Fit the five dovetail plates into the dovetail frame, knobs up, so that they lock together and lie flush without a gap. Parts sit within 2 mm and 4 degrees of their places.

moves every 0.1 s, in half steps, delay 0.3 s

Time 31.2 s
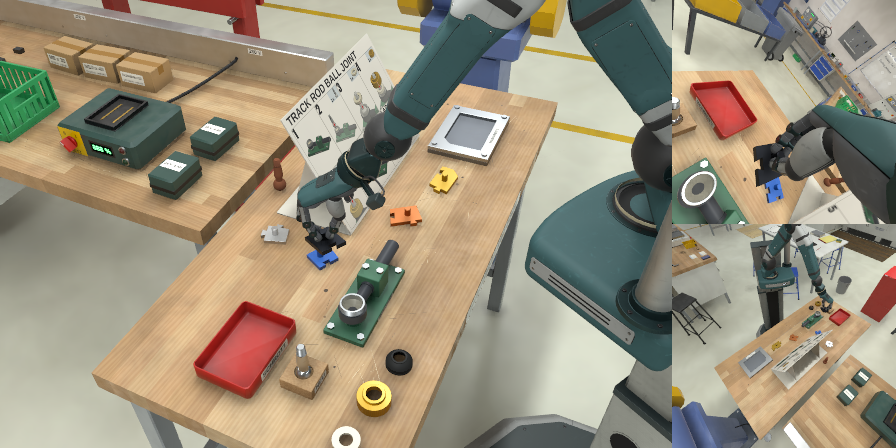C542 R486692464500600503402499520005t515534624i524553625m507555625e566569448

R500498500 B499500426
B498500432
B499500439
B499500446
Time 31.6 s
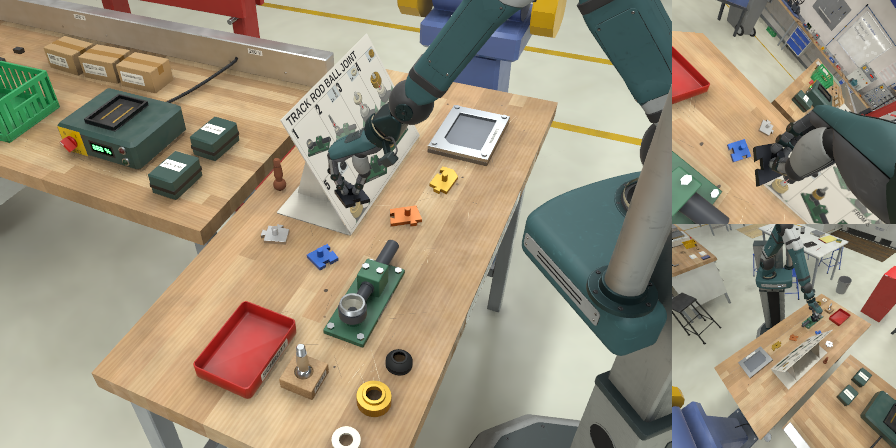C542 R499692494500600502410499543005t515534624i524553625m507555625e573569460

R500498500 B499500453
B499500461
B500500470
R501498498 B500500479
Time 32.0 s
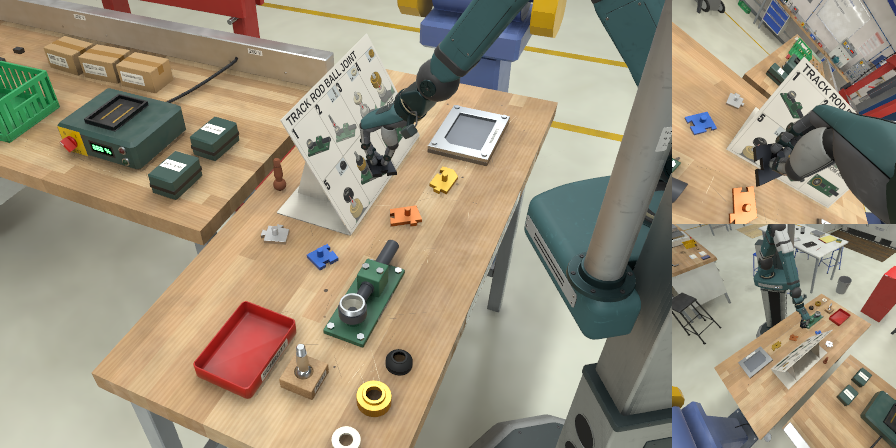C542 R514692516501600502419499559005t515534624i524553625m507555625e581569468

B500500488
R499498497 B499500493
B496500488
R500498500 B492500474
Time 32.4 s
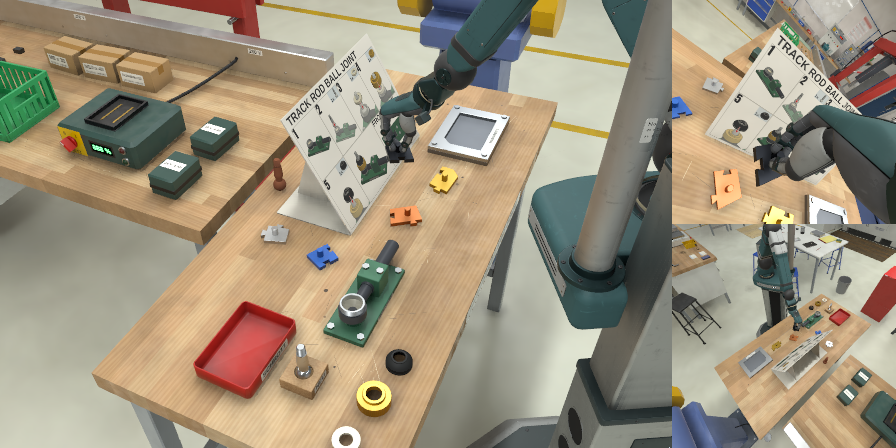C542 R524692525501600502425499566005t515534624i524553625m507555625e586569472

R502498501 B489500458
R504498501 B486501445
B483501436
B480501430
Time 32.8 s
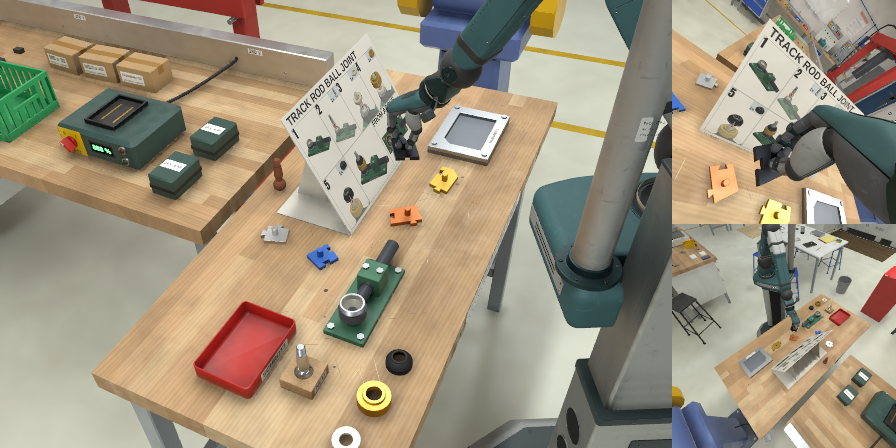C542 R528692528501600502428499569005t515534624i524553625m507555625e588569472

R501498498 B479501426
B480501425
B481501429
B483501436
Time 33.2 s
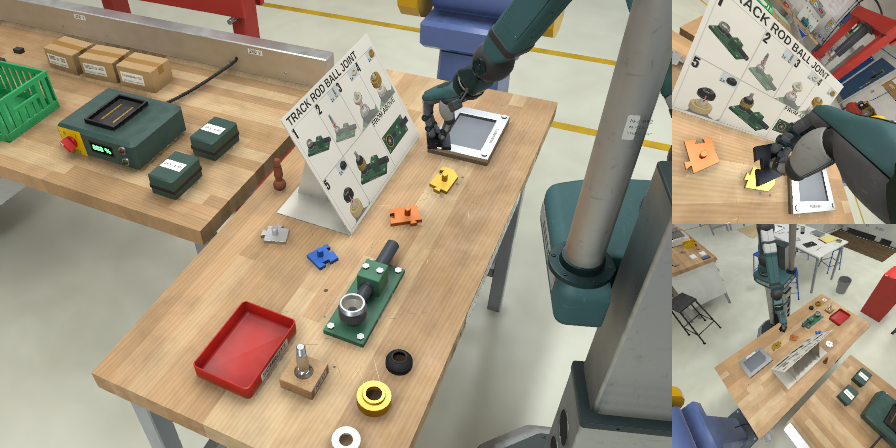C542 R548692536502600502441499581005t515534624i524553625m507555625e597569470

B485501446
B489501458
R500498500 B492500473
B496500488
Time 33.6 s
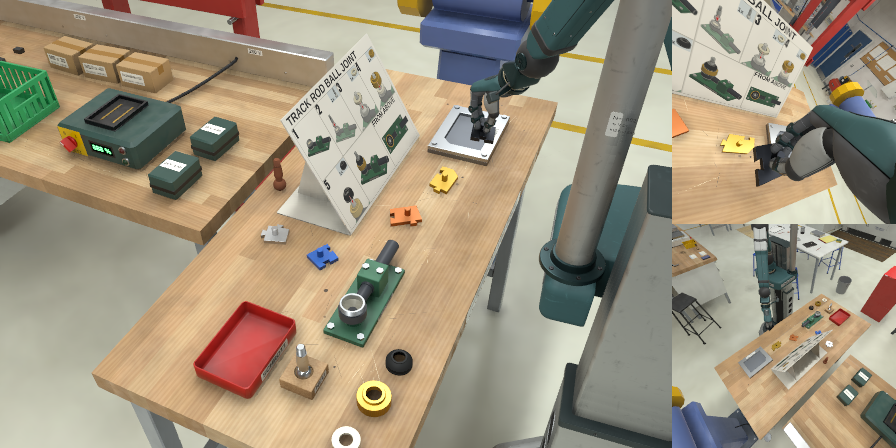C542 R573692541502600501459499591005t515534624i524553625m507555625e607569467

R498498499
hold
hold
hold
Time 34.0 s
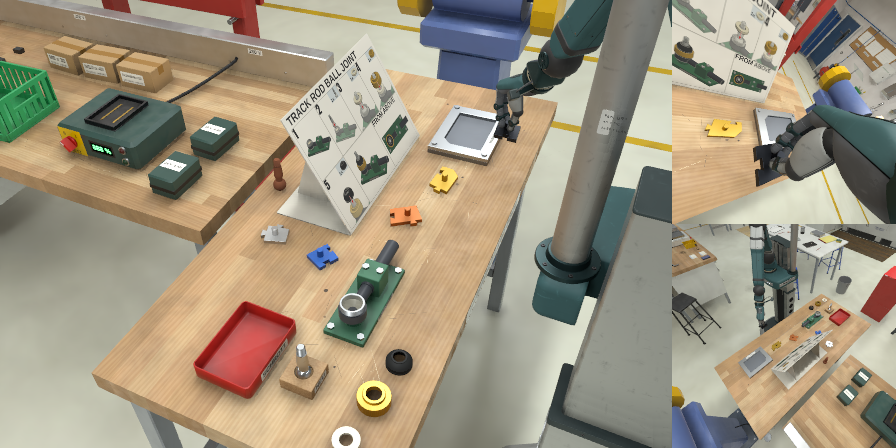C542 R584692541502600501468499595005t515534624i524553625m507555625e611569464

hold
R496514543500502500500
R491532587
R491542608500504500500
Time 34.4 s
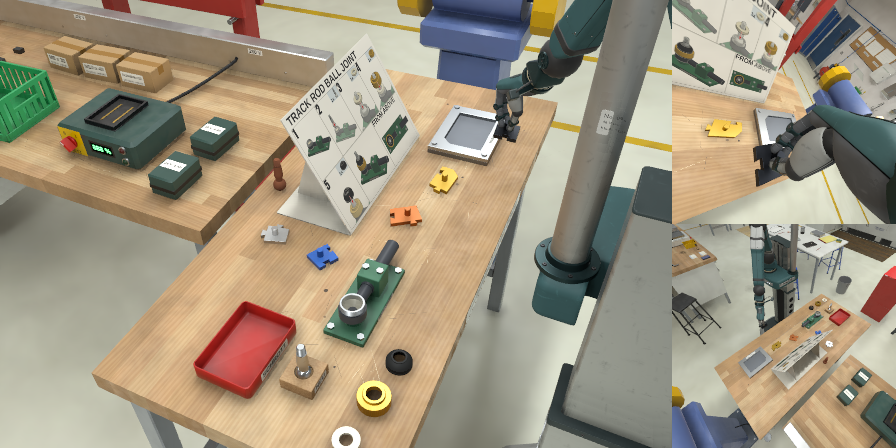C542 R583692541502600501468499595005t515534624i524553625m507555625e611569464

R494540607500504500500
R495536604502504501500
R497536604502504501500
R499538610502504501500
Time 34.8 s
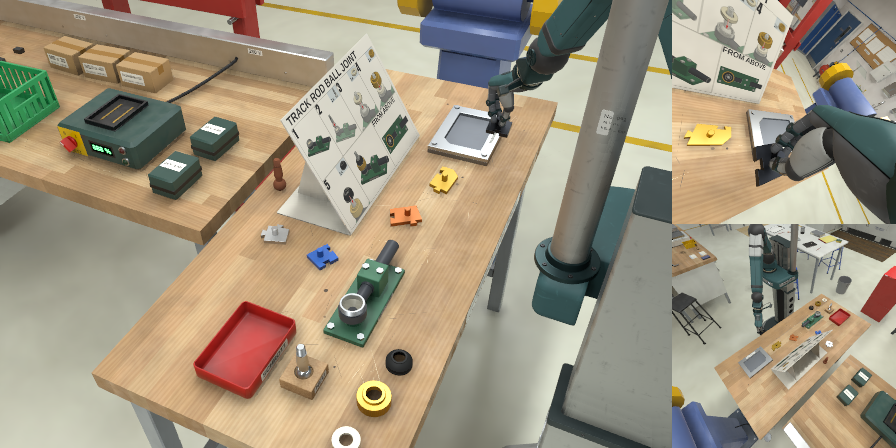C542 R582698556502600501469500595005t515534624i524553625m507555625e609577474

R502542608502504501500
R505552597502504501500
R505564579
R504568549
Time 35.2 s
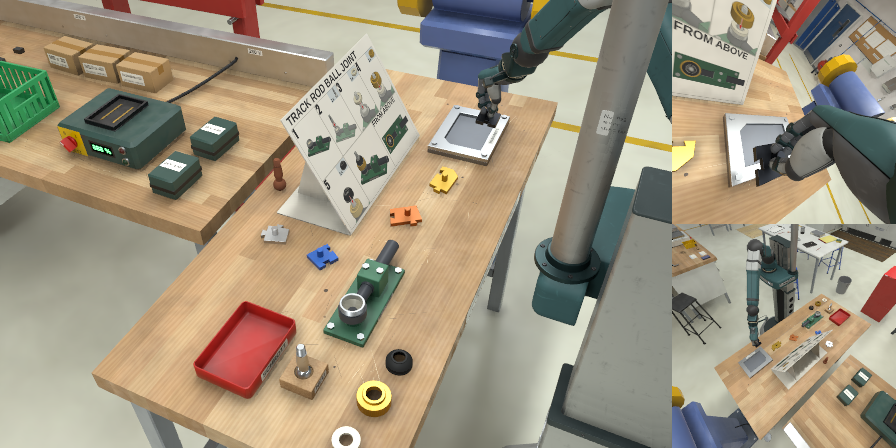C542 R581706578503600500472500596005t515534624i524553625m507555625e608594487

R502564518
R499546502
R500528500502500501500
R500512500
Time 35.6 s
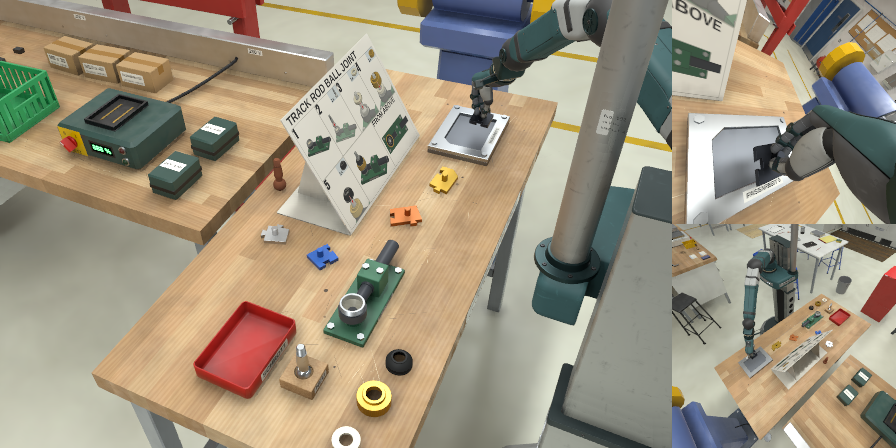C542 R582719595503600500474501597005t515534624i524553625m507555625e607616497

hold
hold
hold
hold
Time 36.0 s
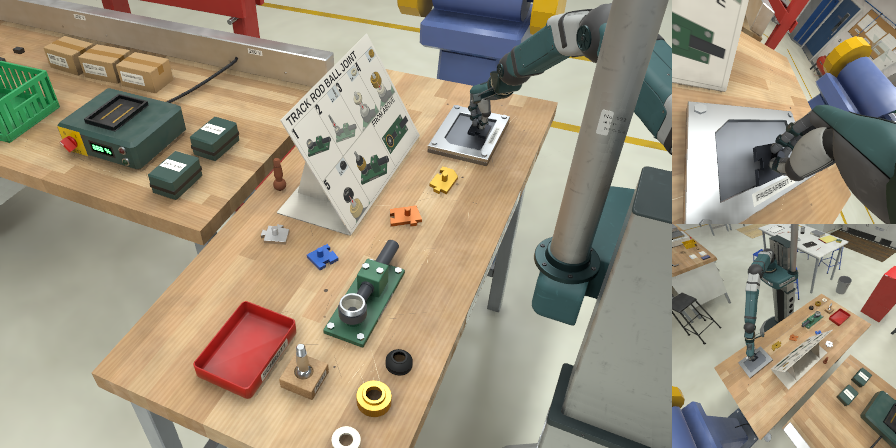C542 R581726595503600501474500597005t515534624i524553625m507555625e607622498

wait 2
R502498501
hold
R502498501
hold
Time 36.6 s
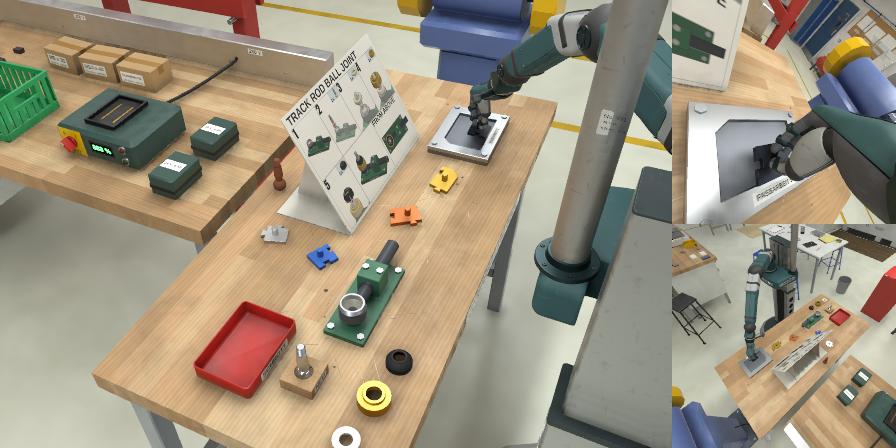C542 R581726595503600501474500597005t515534624i524553625m507555625e607622498

hold
R501500503502500501500t501510497
R502500505
hold
hold
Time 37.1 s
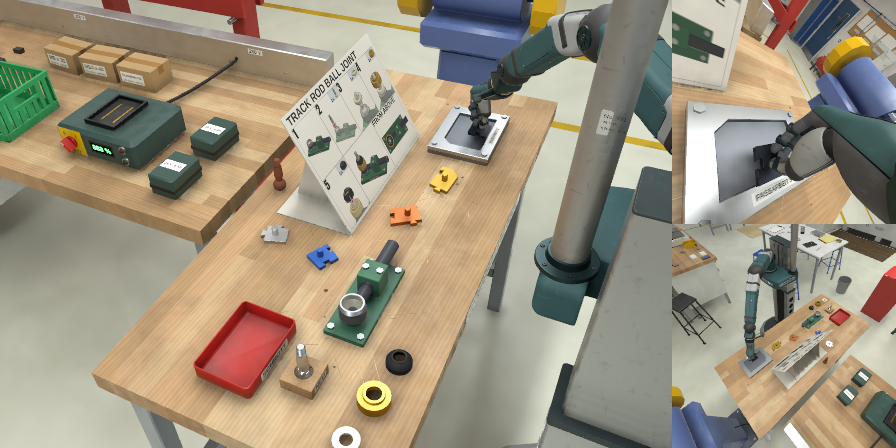C542 R582726595503600501474500597005t515534624i524553625m507555625e607622498

hold
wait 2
R500502500503498499500
R498504499503496499500
R500506500
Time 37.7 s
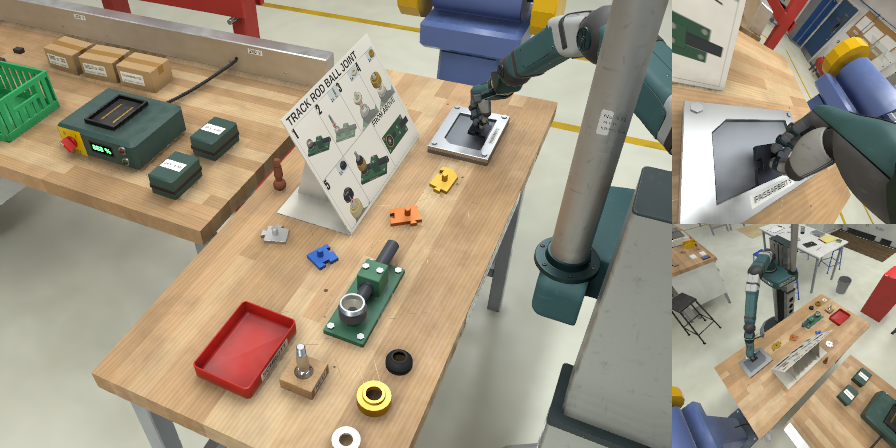C542 R582726596503600502474499597005t515534624i524553625m507555625e607623498

R501504503
R500502500500500500500
R499502497
hold
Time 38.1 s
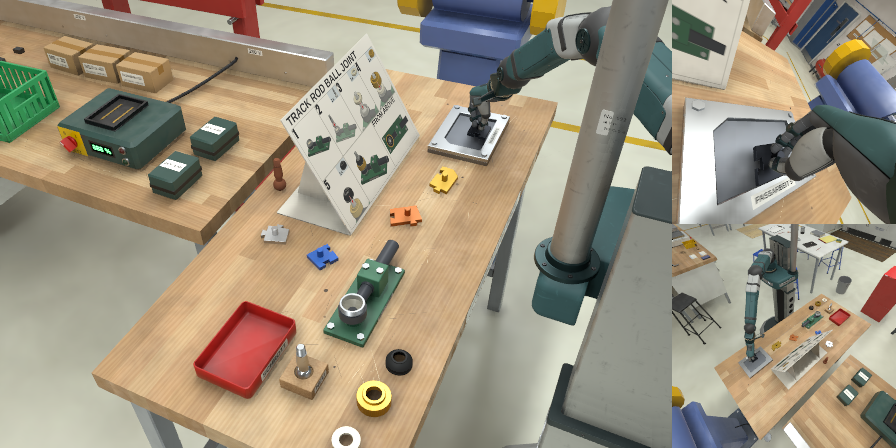C542 R582728596503600503473498596005t515534624i524553625m507555625e607623498

R501500496
hold
R503500499
R502504501
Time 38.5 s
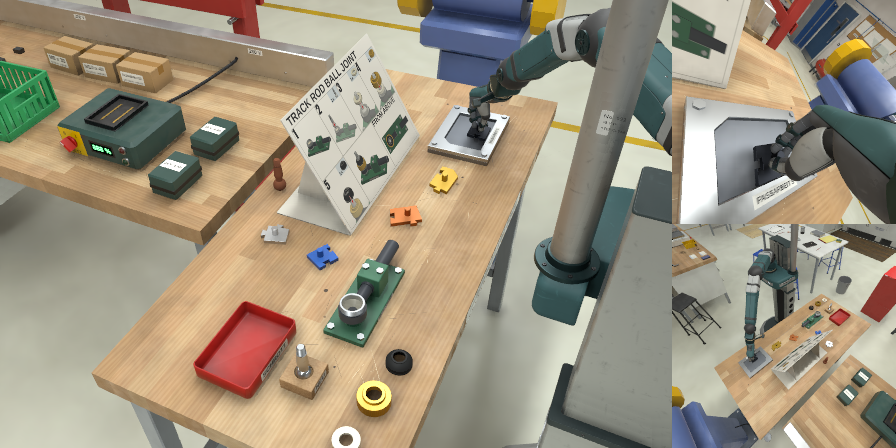C542 R582728596503600503473498596005t515534624i524553625m507555625e607624498

R499506502
R500506500
R500504500
R500502500
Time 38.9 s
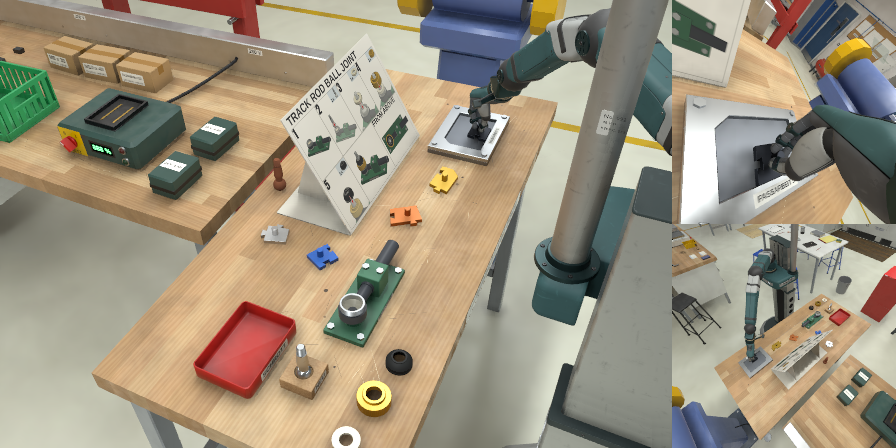C542 R582729596503600503473498596005t515534624i524553625m507555625e607624498

R500500500
hold
hold
R501500498t500505499i499499500m500497499
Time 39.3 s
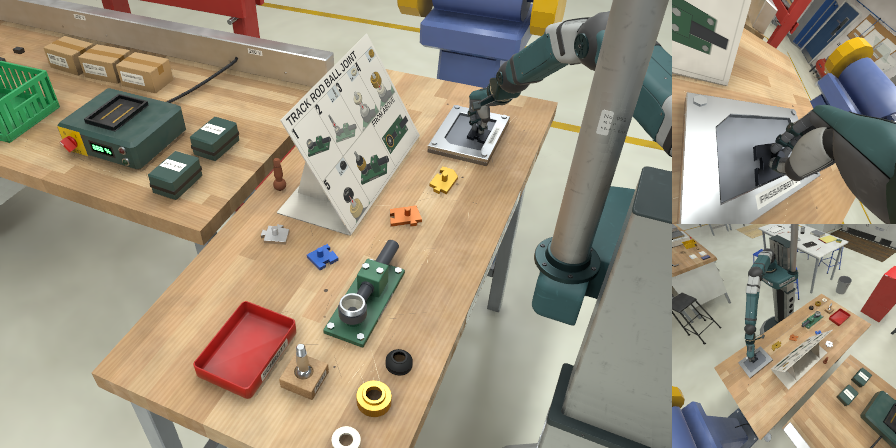C542 R582730596503600503473498596005t515534624i524553625m507555625e607626498

Rt500499500i500499500m500499500
Rt500498500i500502500m500502500
Rt500496500i500505500m500504500
Rt500496499i500506500m500505499
R502500501t500496500i500504500
Rt500501500i500505500m500504500
Rt500501500i500504500
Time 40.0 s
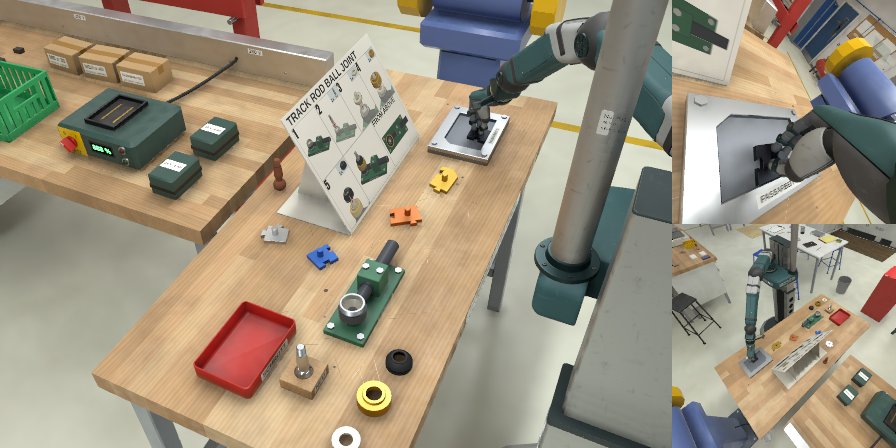C542 R582730596503600503473498596011t515531624i524556625m507558625e607626498

R500494500t500498500i500507500m500505500
R500484500
R500468500
R501452498
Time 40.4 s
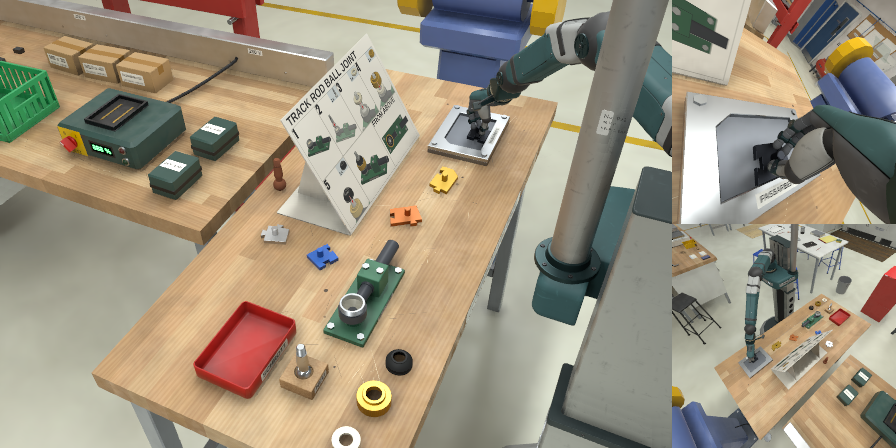C542 R582730596503600503473498596017t515530624i524562625m507563625e607626499

R500434500
R500422500
R500436500
R501468498
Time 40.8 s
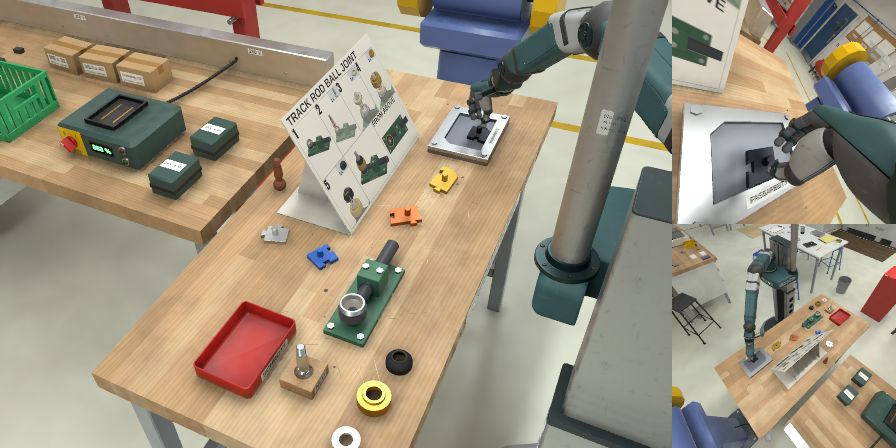C542 R582722596503600503473498596024t515527624i524566625m507566625e607621498

hold
R500500500
hold
R499476497
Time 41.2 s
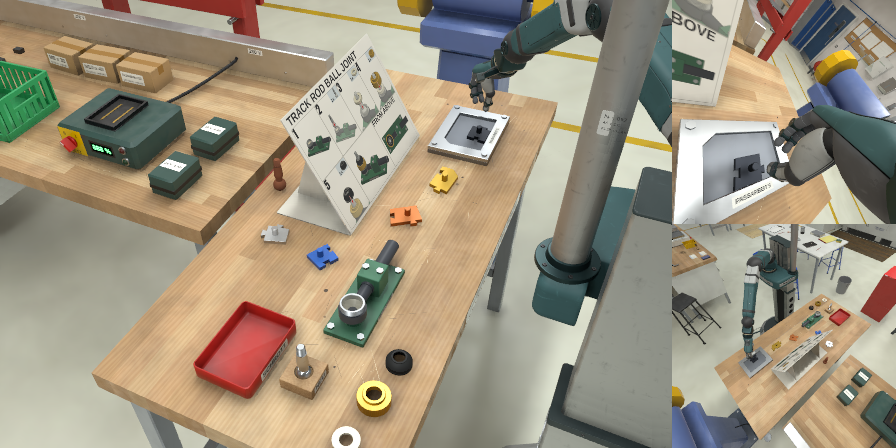C542 R582712596503600503473498596025t515527624i524566625m507566625e608612495

R497436492500498500500
R484426470500496500500
R468450435500494500500
R456480409497492501500
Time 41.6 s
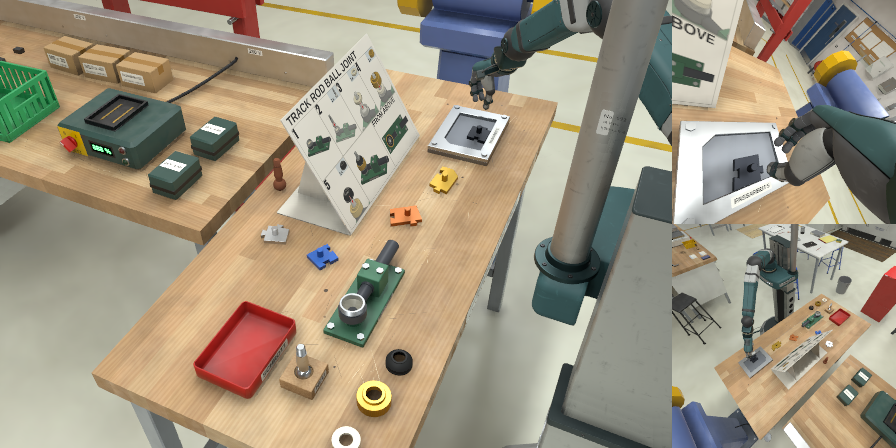C542 R582709596503600503473498596025t515527624i524566625m507566625e608610495

R454494400497490501500
R455500396497490501500
R460500396497490501500
R460500396497488501500
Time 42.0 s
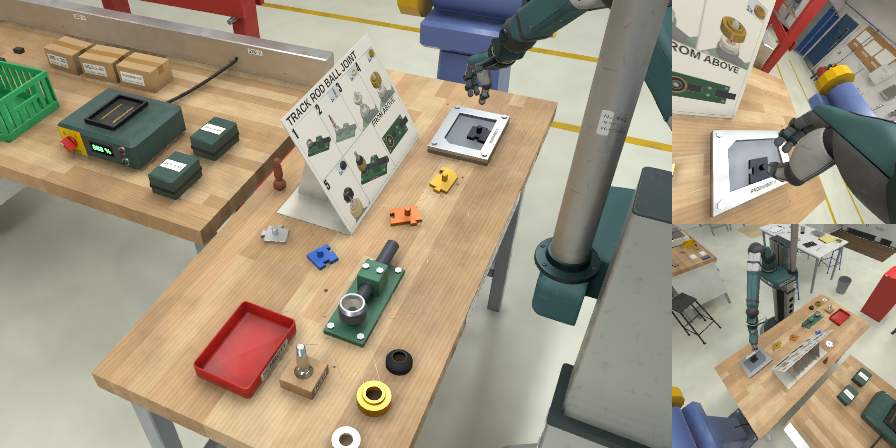C542 R575700581503600503468498595025t515527624i524566625m507566625e606595488

R462500395497488501500
R463500393497488501500
R466500392497488501500
R468502392496488500500
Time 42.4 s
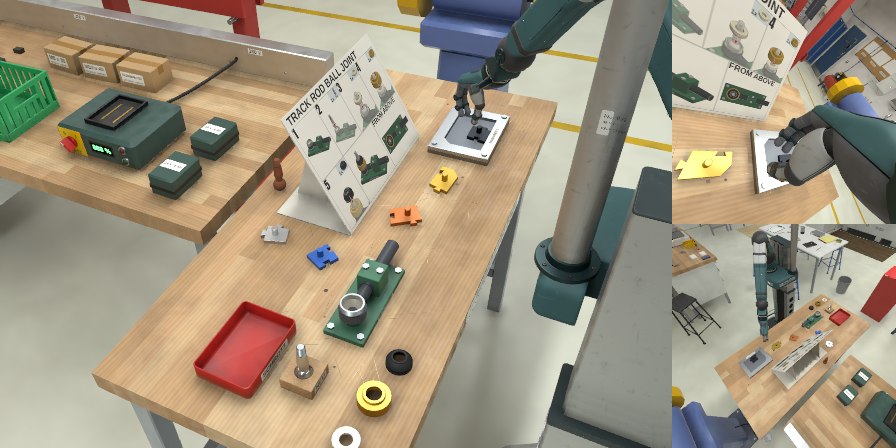C542 R566699560502600503460498592025t515527624i524566625m507566625e602584478

R472502392496488500500
R475500389497488501500
R478500388497486501500
R483500413497490501500
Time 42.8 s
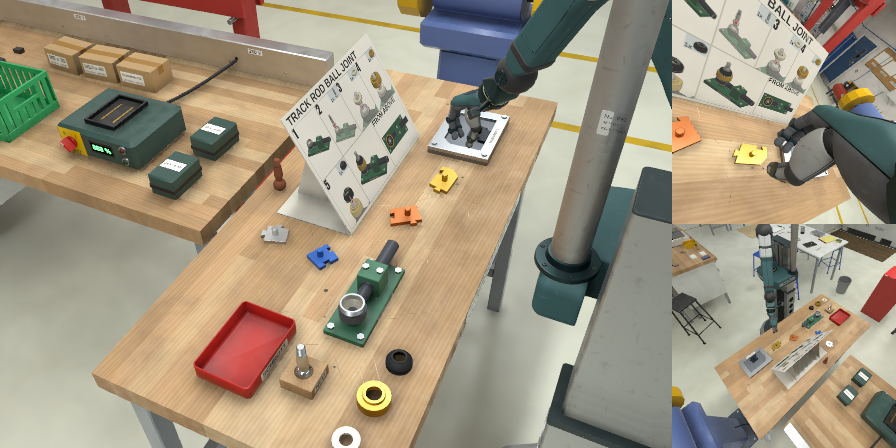C542 R560699537501600501453499588025t515527624i524566625m507566625e600576469

R489500457
hold
R498502499498500499500
hold
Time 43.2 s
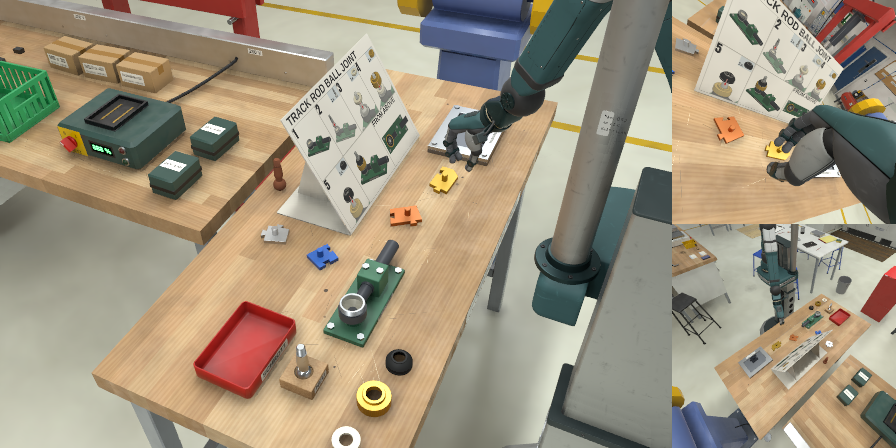C542 R556699517500600501446499584025t515527624i524566625m507566625e598570460

B500500503
B500500514
B500500530
R499498497 B500500546
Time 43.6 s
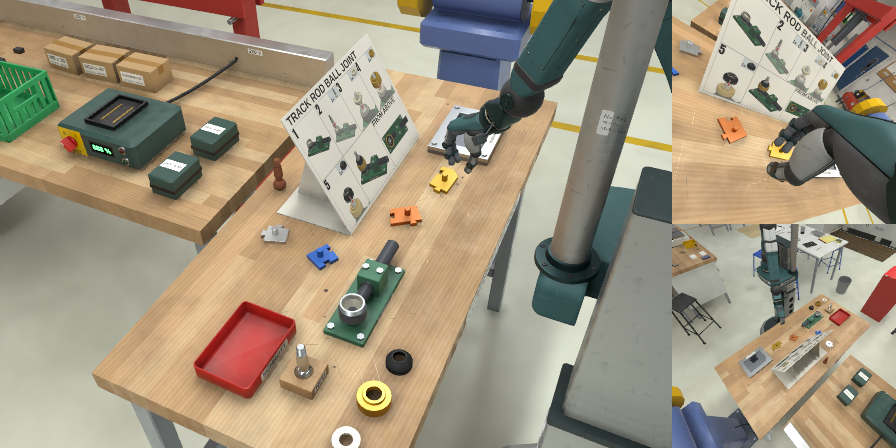C542 R556700517500600500446500584025t515527624i524566625m507566625e598570459

R497498497 B500500558
B500500567
B500500572
R500500500 B500500573
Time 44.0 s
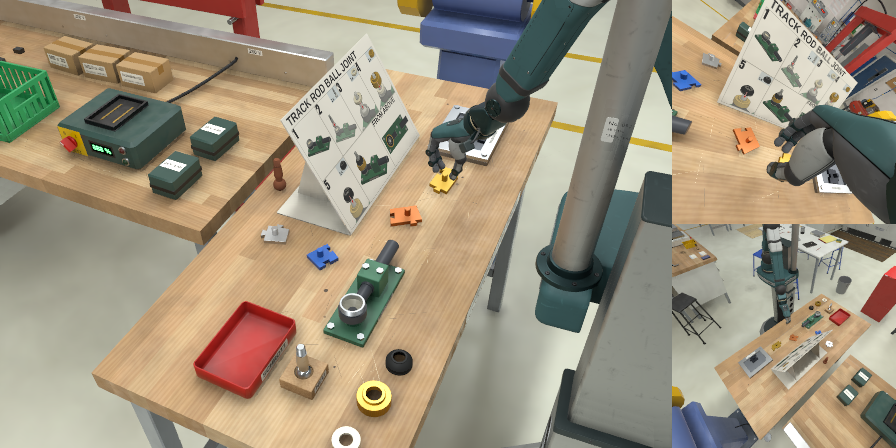C542 R545699510500600500438500578025t515527624i524566625m507566625e593570458

B500500570
B500500564
B500500554
B500500541
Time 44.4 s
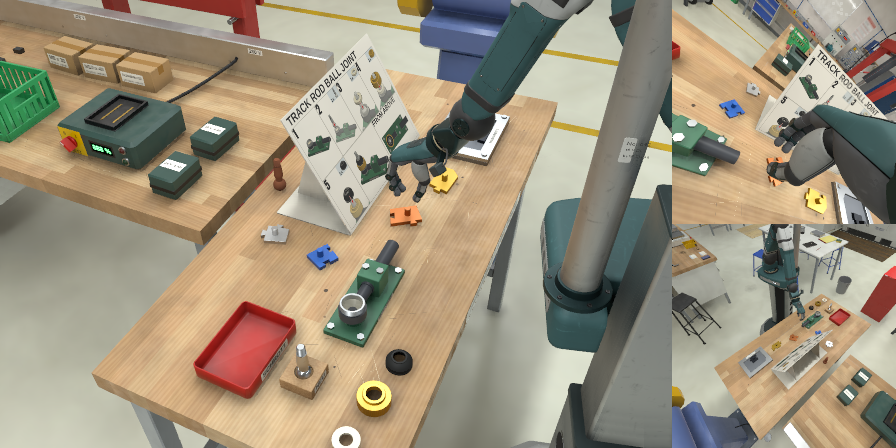C542 R524699492500600500423500563025t515527624i524566625m507566625e583570451

R502500501 B500500525
B500500510
R501500503
hold
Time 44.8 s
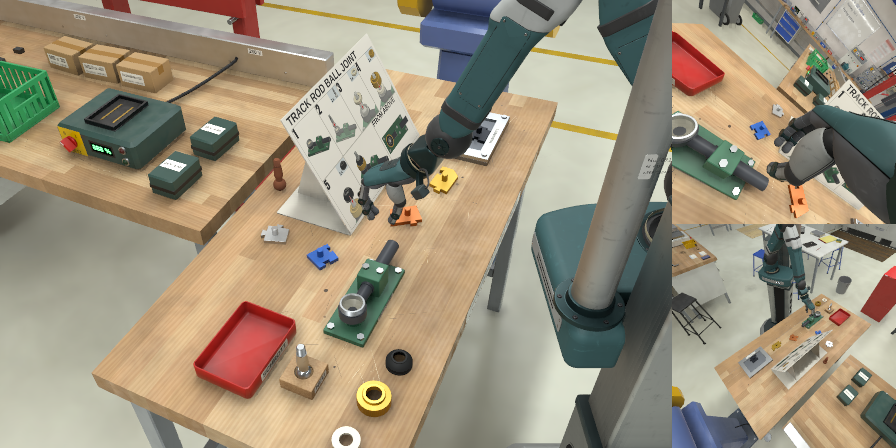C542 R512699477500600500414500551025t515527624i524566625m507566625e575570444

hold
hold
R464500520
R428500540
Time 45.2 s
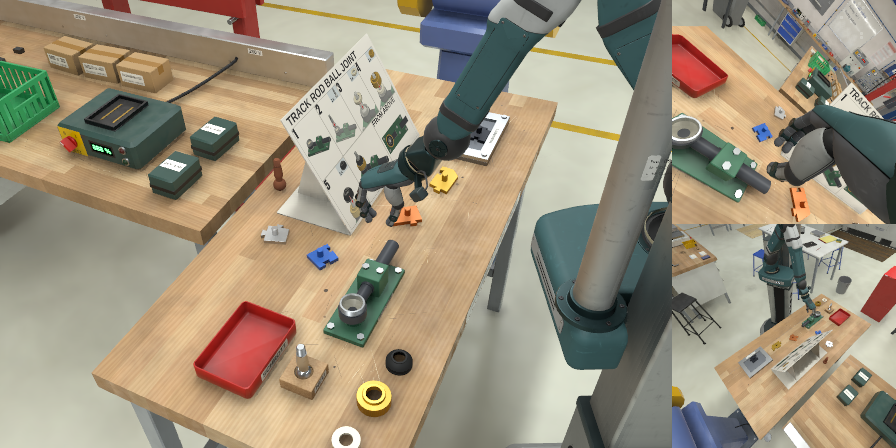C542 R511699477500600500414500551025t515527624i524566625m507566625e575570444

R409500550
R409500550
R412498549
R412498549
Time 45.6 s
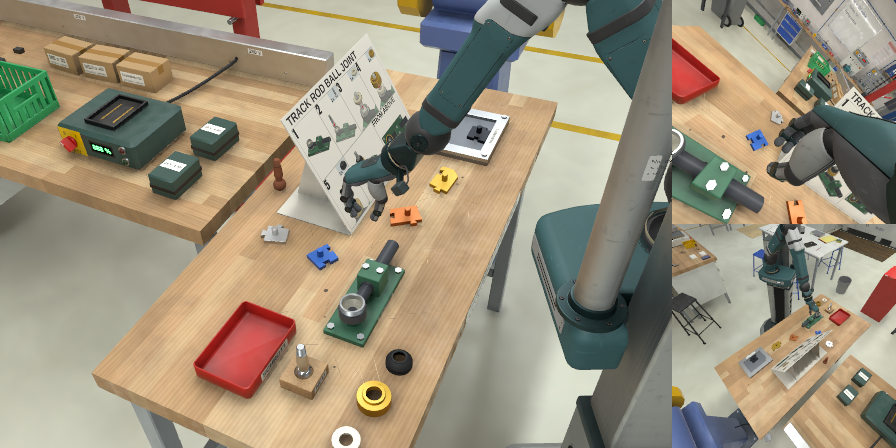C542 R502700482500600500414500551025t515527624i524566625m507566625e571573446

R410500548502498501500
R410502548
R412504549
R414512548
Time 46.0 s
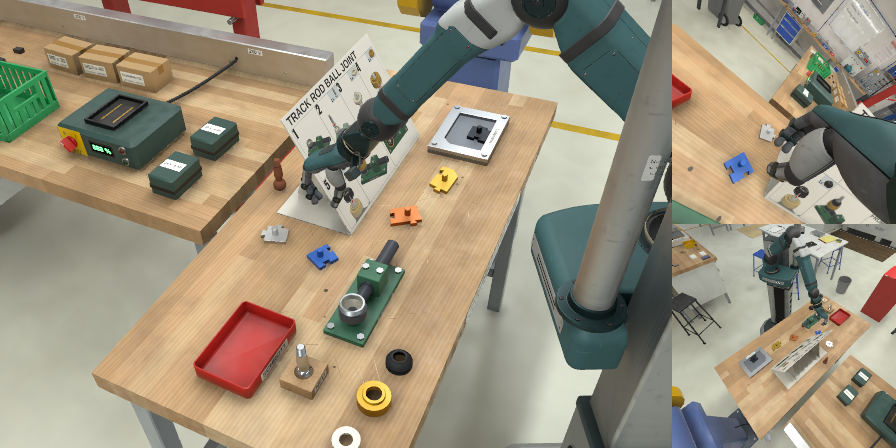C542 R483700493501600499414501551025t515527624i524566625m507566625e563582450

R420532544
R431554537
R450576528
R470586516
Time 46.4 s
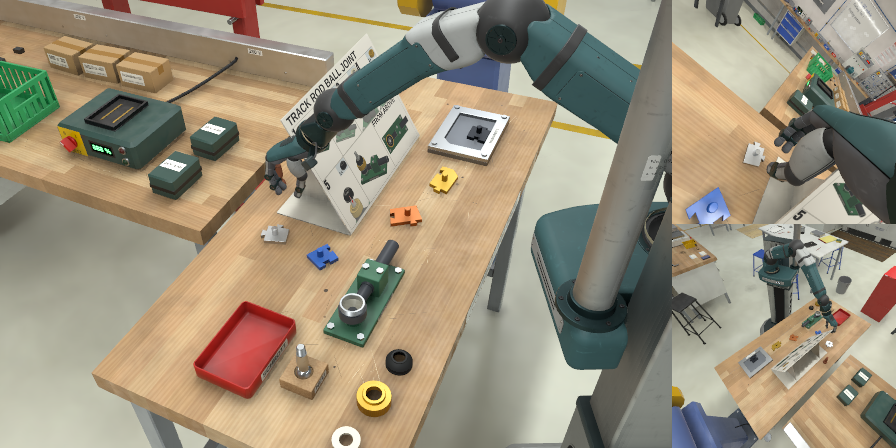C542 R464702503501600500413501550025t515527624i524566625m507566625e555596455

R486578507
R497560503
R502540501
R503524499
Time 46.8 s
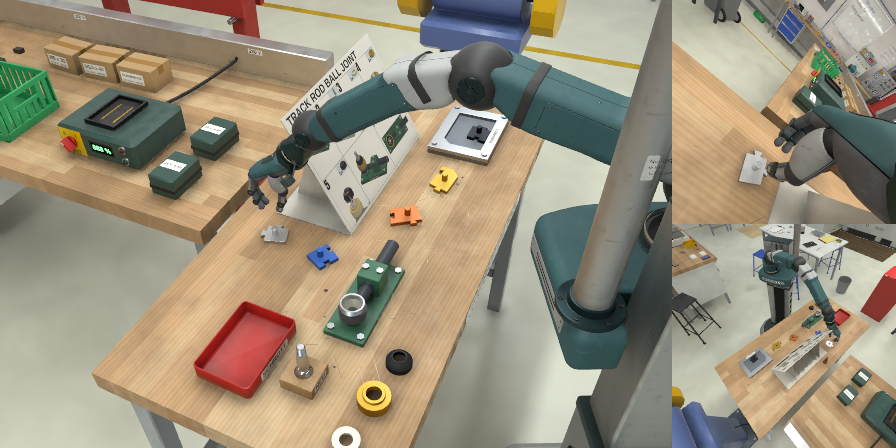C542 R455717508501600499413501550025t515527624i524566625m507566625e547617459

R500510500
hold
hold
hold
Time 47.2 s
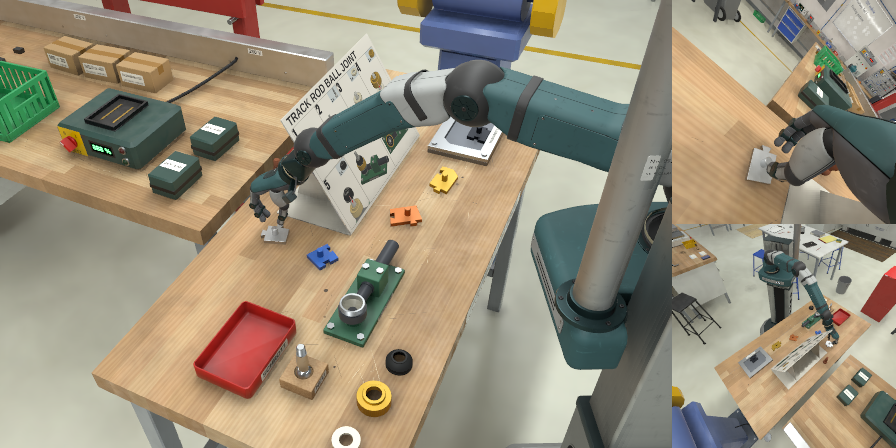C542 R455725508500600500413500550025t515527624i524566625m507566625e546625460

hold
hold
hold
R498500499
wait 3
R503512499
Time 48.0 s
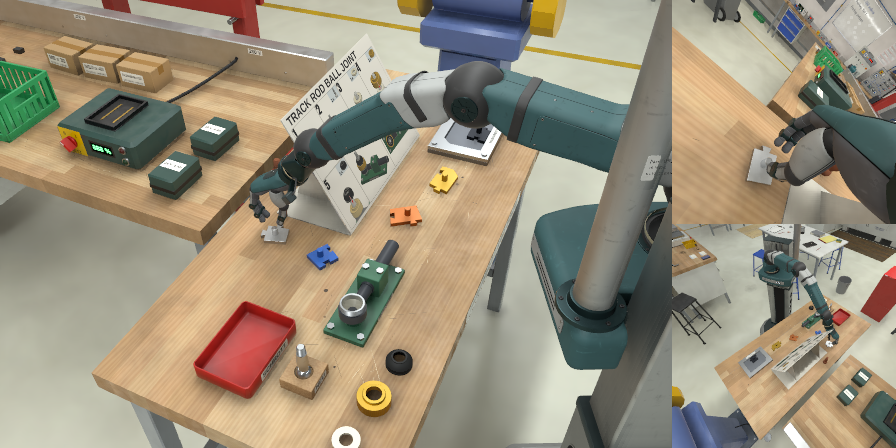C542 R454725508500600500413500550025t515527624i524566625m507566625e546625460

R503526499
R500532500
R500530500t500504500i500496500m500496500
R500524500
R503518499t500504500i500496500
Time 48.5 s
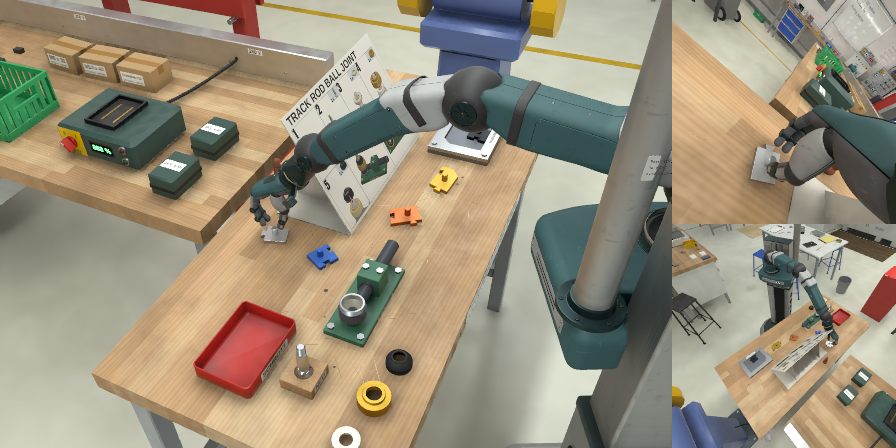C542 R455729508500600500413500550025t515527624i524566625m507566625e546627460

R500508500t500504500i500495500m500496500
Rm500496500
Rt500503500i500495500m500496500
Rt500504500i500495500m500496500
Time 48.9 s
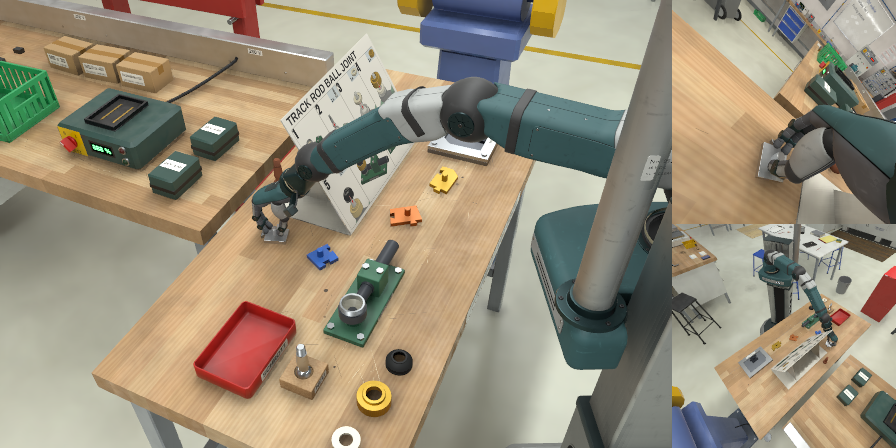C542 R455733508500600500413500550017t515531624i524562625m507563625e545632460

Ri500495500m500496500
Rt500499500i500495500m499500500
Ri499495500
Rt500504499i499499499m499498499
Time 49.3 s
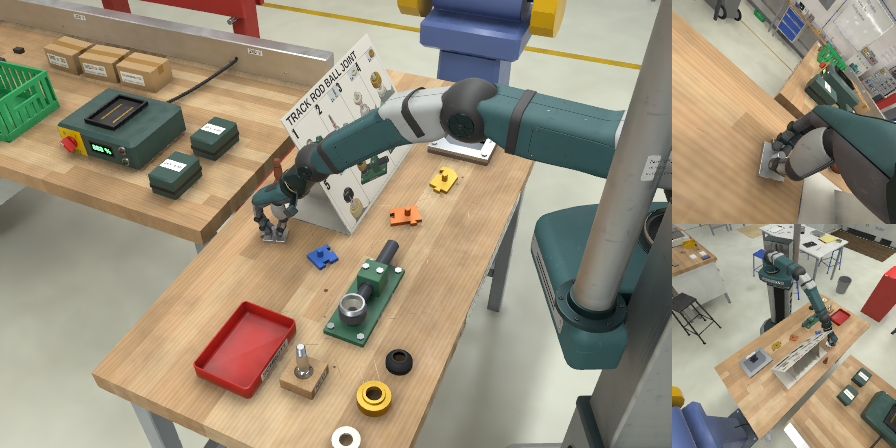C542 R454733508500600500413500550009t515533624i524557625m507558625e545632460

Rt500509498i499498499m500496499
Ri499499499
Rt500506498
Ri499498499m500495498
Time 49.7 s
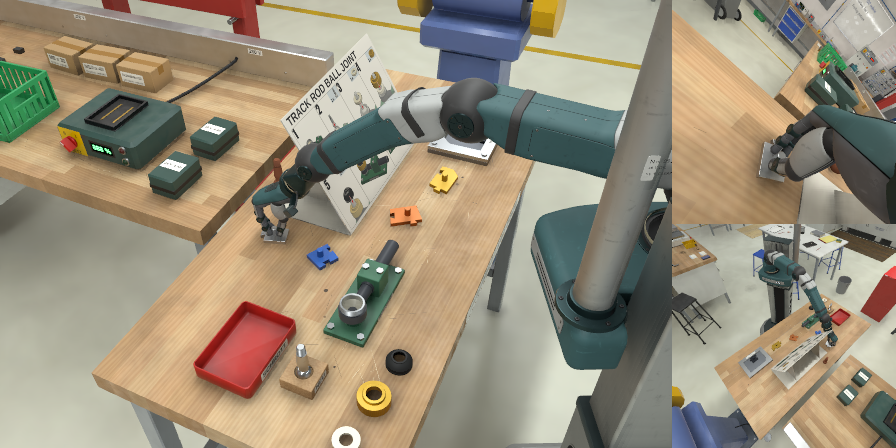C542 R454733508500600500413500550007t515533624i524553625m506558625e545632460

hold
hold
R500496500
R500490500
R500480500
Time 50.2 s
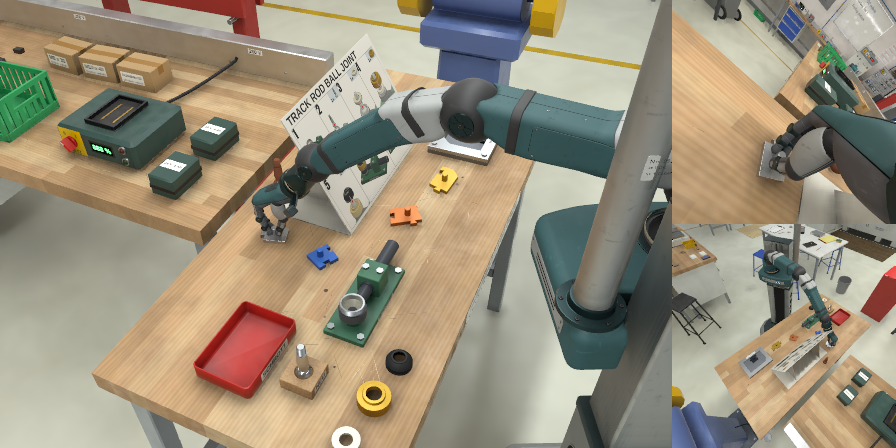C542 R454733508500600500413500550006t515534624i523553625m506558625e545632460

R500468500
R500446500
R503430499
R502420501t500508498
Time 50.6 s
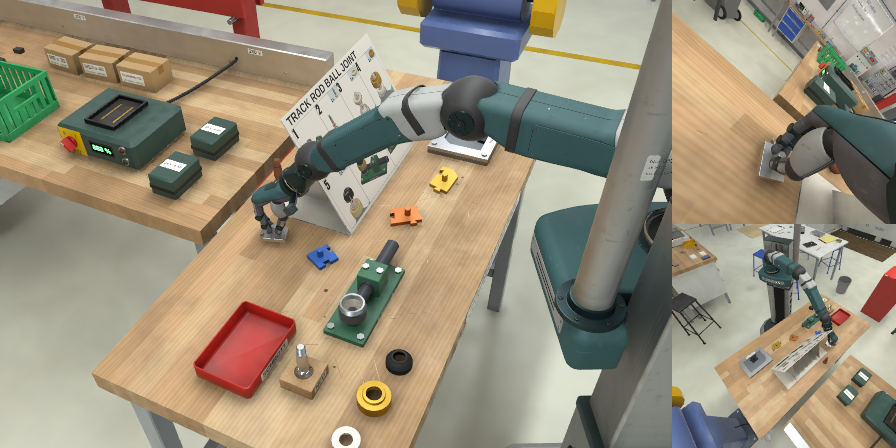C542 R454732508500600500413500550006t515534624i523553625m506557625e545631460

R500424500m500495498
R500452500t501509498i500498499
R501482498m499494497
hold
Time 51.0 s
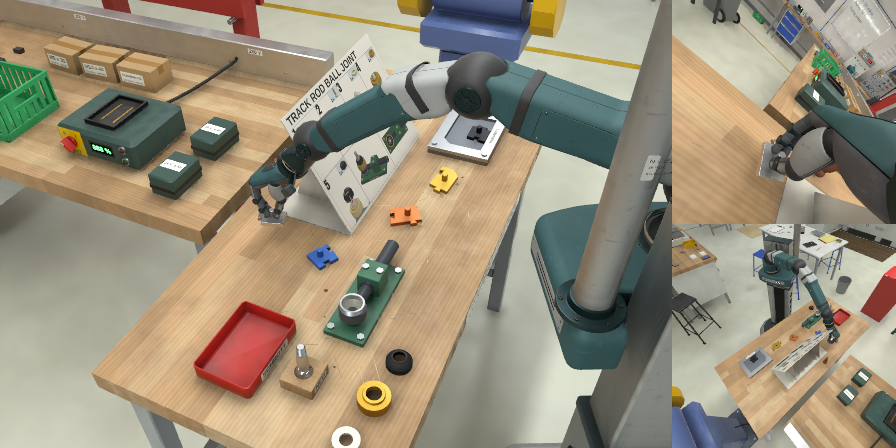C542 R455718508500600500413500550006t515534624i523553625m506557625e547620459

Rt500508498
R500492500
R504456495500500500500
R512422485
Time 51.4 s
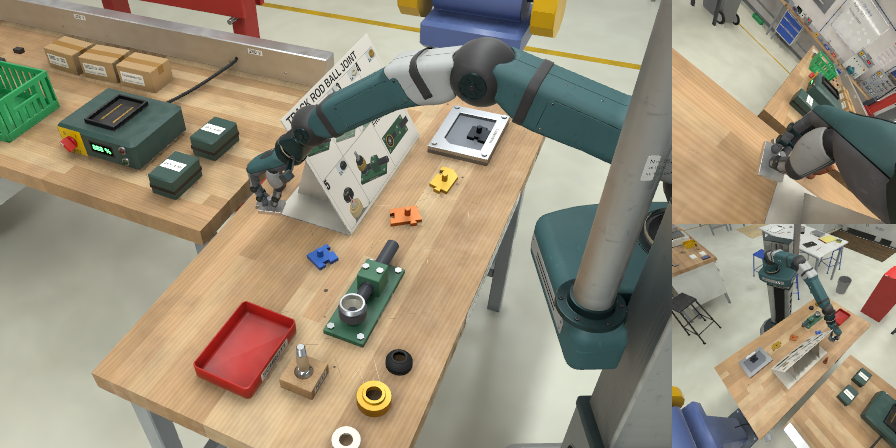C542 R455712508500600500413500550005t516535624i524553625m506557625e548615459

R538432459502496501500
R563466433503492499500
R577490421503492499500
R581498420503492499500
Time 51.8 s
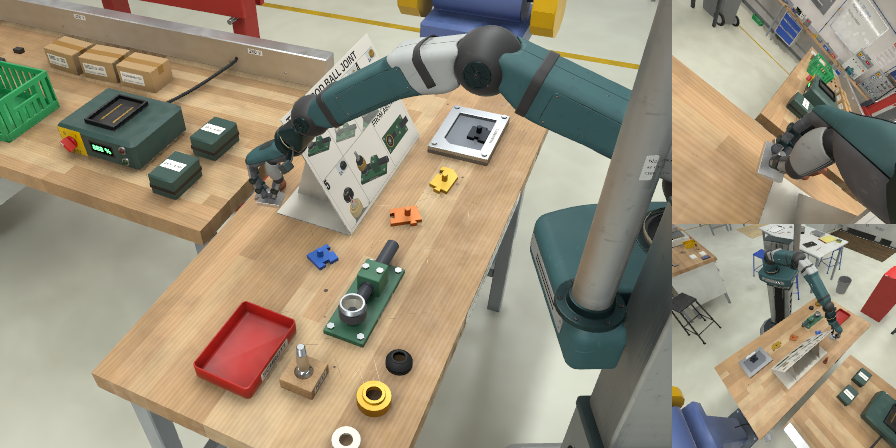C542 R455704507500600500413500550005t516535624i524553625m506557625e550608457

R583500421503490499500
R585500422501490498500
R586500424501492498500
R581500431501492498500
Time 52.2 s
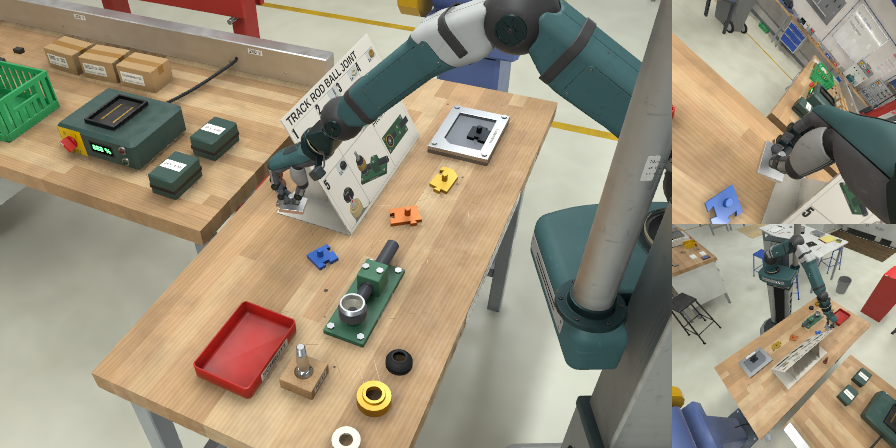C542 R470700492499600502411498545005t516535624i524553625m506557625e557589450

R550500455501494498500t498508497
R518502481
hold
hold
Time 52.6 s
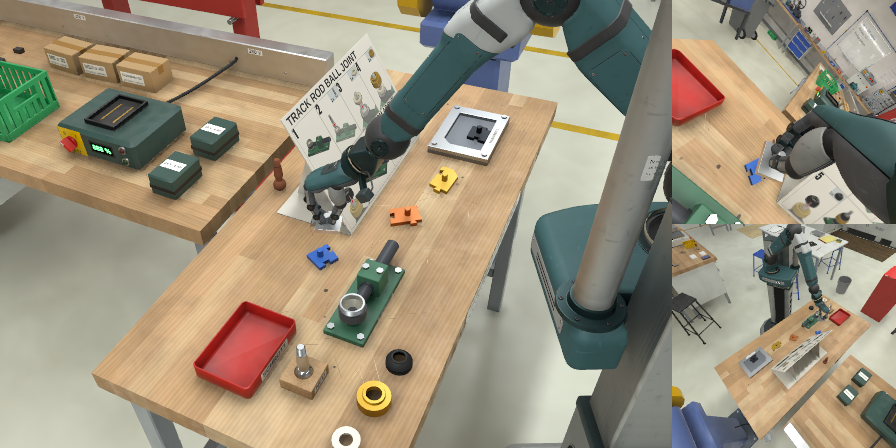C542 R488699476499600504408497539005t516535624i524553625m506557625e565577444

hold
R500498500i500499500m500493497
B500500497
B500500486
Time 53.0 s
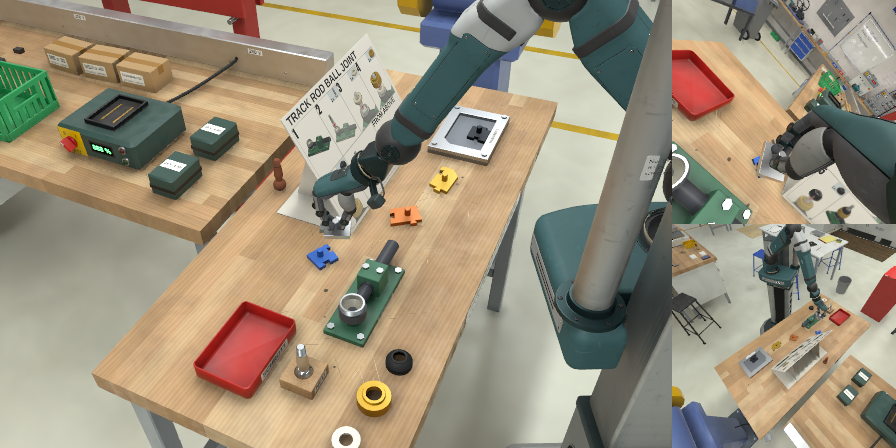C542 R490700474500600504407498538005t515536624i524552624m506558625e565576443

B500500470
R503498503 B500500455
B500500442
R501500503 B500500433
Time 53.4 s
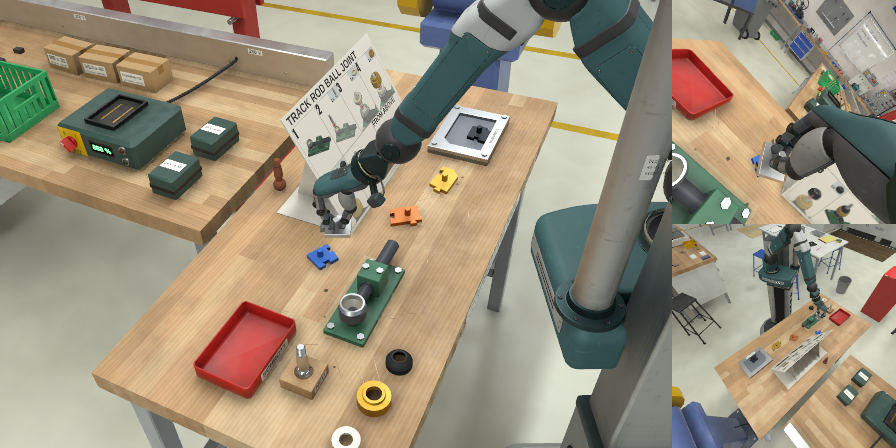C542 R491700476500600504408498539005t515536624i524553625m506558625e566576443

R502500501 B500500428
B500500428
B500500430
B500500436
